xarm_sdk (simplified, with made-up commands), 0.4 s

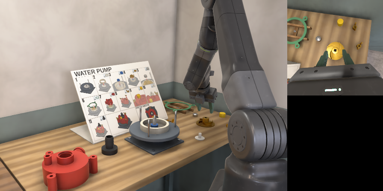R 323 -534 78, -5 -49 -87, -99 10 0, 47. Base. Camera 37 651 484, 43 -86 -28, -89 -46 1
arm.set_servo_cartesian([323.1, -534.3, 77.8, -179.7, -29.6, -96.1])
arm.set_gripper_position(363)
base.move(0.0, 0.0, 0.0)

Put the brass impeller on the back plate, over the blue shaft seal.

arm.set_servo_cartesian([322.8, -534.1, 75.0, -179.7, -29.5, -96.1])
